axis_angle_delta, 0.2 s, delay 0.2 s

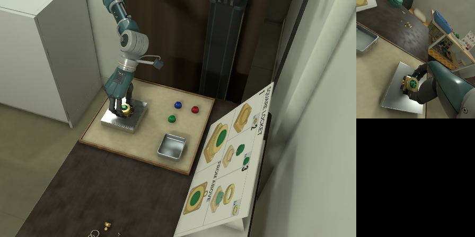R 546 -128 57, -1 -2 -100, 100 -4 -1, 35, tips 15 21 125, 24 71 126, 6 70 125, -10 41 57, -21 41 52. Base. Camera 1157 338 901, -59 -25 -77, -44 90 4

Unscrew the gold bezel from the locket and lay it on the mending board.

position: 0.1 0.0 -0.1; rotation: 0.01 0.01 1.00 39.6; gripper: 2.0; thumb: 0.1 1.2 -0.2; index: -0.2 -0.8 -0.2; middle: 0.0 -0.3 -0.1; ring: -0.1 0.1 -0.1; little: 0.0 0.0 0.0
base: 0.0 0.0 0.0
